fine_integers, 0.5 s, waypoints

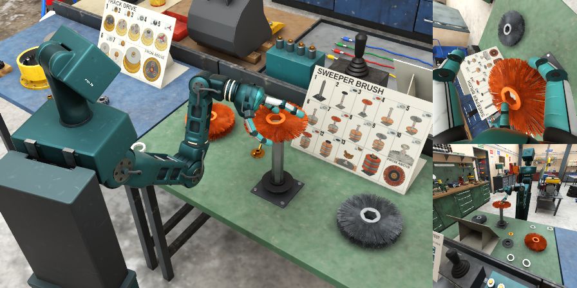R 457 -311 312, 14 -70 -70, 12 72 -69, 134, tips 0 -84 152, 50 29 157, -73 42 150. Base. Camera -597 -607 1217, 68 32 -66, 36 -93 -7
45669,-31114,31240,924,27433,-11185,13410,0,-8439,15228,4974,2871,15698,-7295,4212,15007,0,0,0

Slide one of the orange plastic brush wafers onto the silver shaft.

44447,-32050,14439,1559,27778,-10664,12010,0,-8529,15215,3091,1797,15586,-5172,2941,15522,-16,0,0
